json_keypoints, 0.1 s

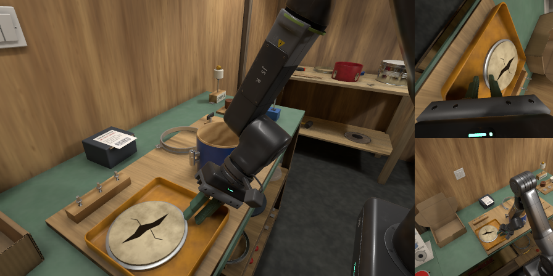R 475 131 845, 43 48 -77, 51 57 64, 22. Base. Camera 269 395 1230, 48 -72 -49, -82 -57 2
{"arm": {"points": [423.7, 73.1, 937.0, 464.2, 118.8, 831.5, 485.6, 143.1, 858.7]}, "base": [0.0, 0.0, 0.000]}

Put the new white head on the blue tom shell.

{"arm": {"points": [423.0, 72.1, 943.1, 463.5, 117.8, 837.7, 484.9, 142.0, 864.9]}}
